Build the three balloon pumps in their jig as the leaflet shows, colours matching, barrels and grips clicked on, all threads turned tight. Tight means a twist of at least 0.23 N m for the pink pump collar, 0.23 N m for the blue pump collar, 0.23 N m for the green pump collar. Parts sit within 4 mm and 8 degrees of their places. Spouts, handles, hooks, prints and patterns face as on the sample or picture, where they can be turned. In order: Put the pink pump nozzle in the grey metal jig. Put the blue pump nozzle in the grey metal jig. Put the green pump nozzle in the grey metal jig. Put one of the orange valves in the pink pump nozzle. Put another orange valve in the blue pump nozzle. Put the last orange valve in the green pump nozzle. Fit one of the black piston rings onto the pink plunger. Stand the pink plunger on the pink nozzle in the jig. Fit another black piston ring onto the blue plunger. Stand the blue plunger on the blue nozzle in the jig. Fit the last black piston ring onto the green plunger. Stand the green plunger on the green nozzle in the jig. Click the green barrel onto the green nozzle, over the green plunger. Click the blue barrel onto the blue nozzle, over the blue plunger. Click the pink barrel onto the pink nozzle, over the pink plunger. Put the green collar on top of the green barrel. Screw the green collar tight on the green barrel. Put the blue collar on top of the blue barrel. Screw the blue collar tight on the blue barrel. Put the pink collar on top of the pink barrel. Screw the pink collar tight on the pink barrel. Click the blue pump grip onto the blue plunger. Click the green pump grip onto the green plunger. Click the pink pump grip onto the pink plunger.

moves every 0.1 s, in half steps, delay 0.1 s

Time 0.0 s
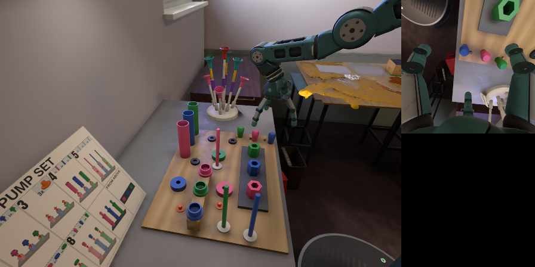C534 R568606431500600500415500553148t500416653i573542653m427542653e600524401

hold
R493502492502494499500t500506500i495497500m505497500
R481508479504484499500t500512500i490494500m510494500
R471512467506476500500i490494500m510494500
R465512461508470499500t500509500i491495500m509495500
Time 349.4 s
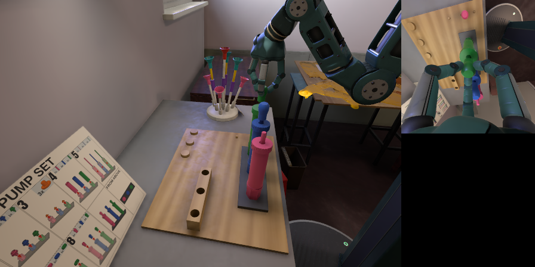C534 R548566405499600499560500420022t500481652i517510652m483510652e606553380

Rm528480480
Rm528480480
R500502500m528480480
R500514500m528480480
R502528499m528480480
R502528499m528480480
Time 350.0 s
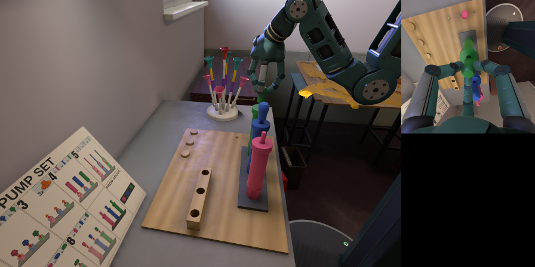C534 R548567405499600499560500420022t500481652i517510652m483510652e607553379

R504526499t499525486i471483478m530479478
R502530499t500528483i468481476m535480473
R502532499t500531480i465480472m538478468
Rt500532479i463479470m539477466
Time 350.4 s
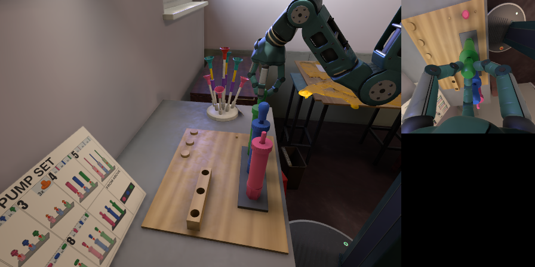C534 R548569405497600500560502420021t500482651i517510650m484509651e610553379

Rm539477467
R502514499t500532480i464479471
R500502500
R496500501
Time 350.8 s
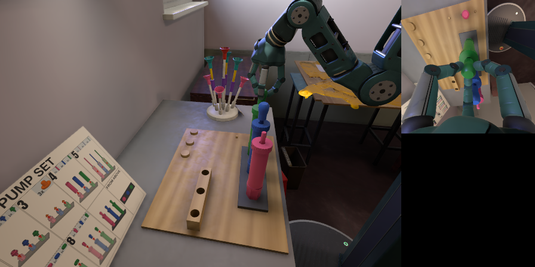C534 R548569405498600500560501420021t500482651i517510650m484509651e609553379

hold
hold
hold
R502500499t500517492i479488488m523487487
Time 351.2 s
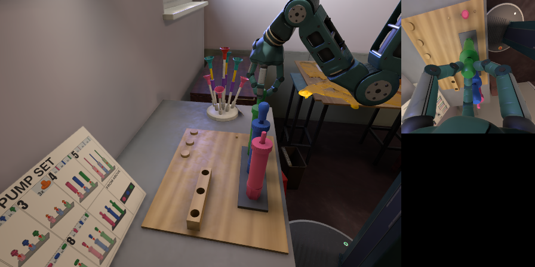C534 R548569405499600500560500420021t500482651i517510651m484509652e608553379

Rt500500499i499500500m501500500
Rt500499500i501500500m499500500
R500498500t500499500
R500484500t500499499i501501499m499501499
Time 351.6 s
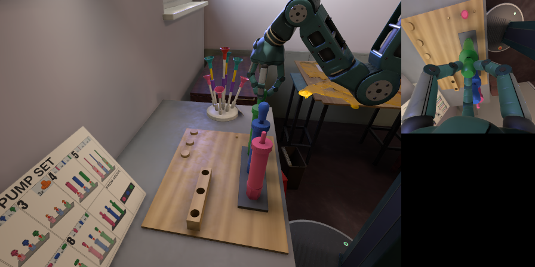C534 R548569405499600499560500420026t500479652i519511651m482511652e608553379

R499468503t500498499i501501499m499501499
R495462510t500491500i508505500m491505500
R488468523t500488501i511506501m489506500
R483486547i508505501
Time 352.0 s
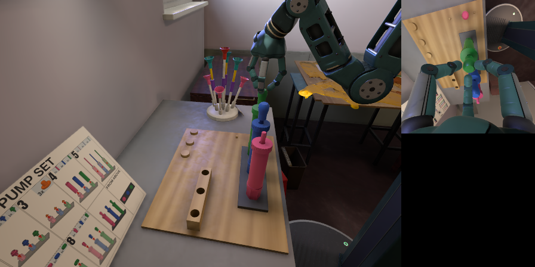C534 R547563406499600500560500420031t500476651i521512651m480512652e604552381

R482506571i504502501m495503500
R498530578
R517552572502502499500
R533576557502504499500
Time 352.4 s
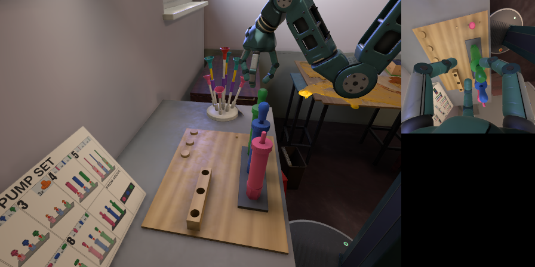C534 R544564419500600499560499420051t500466652i529517652m471517652e600551386

R538590540502504499500
R536600526503506501500
R528606516
R520610510500504500500
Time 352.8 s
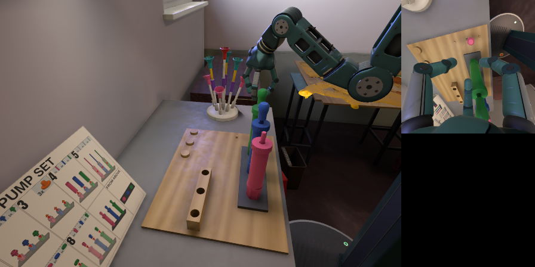C534 R551582429500600500557500418051t500466652i529517652m471517652e611553383

R515608508
R510602505
R507592502
R504564501503500501500
